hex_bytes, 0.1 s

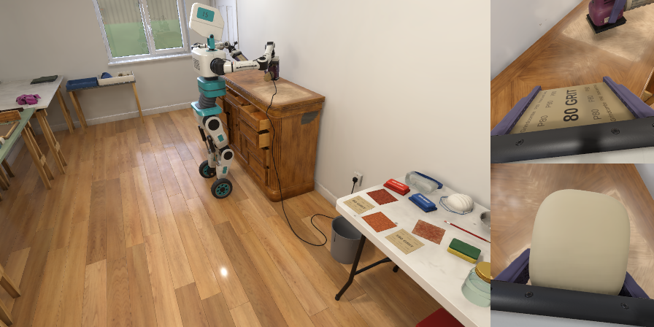R 209 619 2509, 7 98 21, 95 0 -31, 98. L -12 570 2776, 69 65 -33, -43 0 -90, 111. Base. Camera 1669, -2 52 86, 100 4 0

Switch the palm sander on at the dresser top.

7797CB83681E8307B35078AC8208EE77C7FE87D380800800800
